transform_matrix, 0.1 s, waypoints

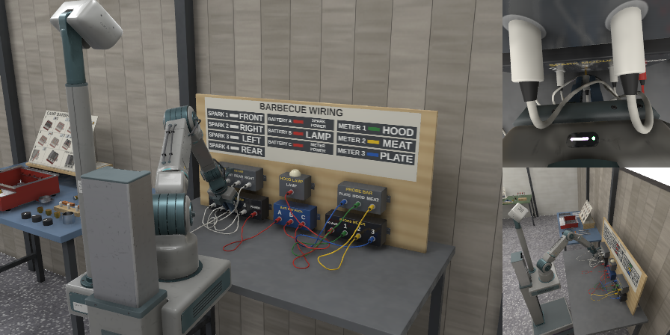R 730 154 50, 52 -8 -85, -15 -99 0, 13. Camera -1040 -735 773, 88 39 -27, 40 -91 -2
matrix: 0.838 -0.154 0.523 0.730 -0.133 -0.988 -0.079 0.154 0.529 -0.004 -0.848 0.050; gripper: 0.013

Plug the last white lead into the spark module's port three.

matrix: 0.819 -0.155 0.552 0.754 -0.136 -0.988 -0.076 0.149 0.557 -0.013 -0.830 0.051; gripper: 0.000
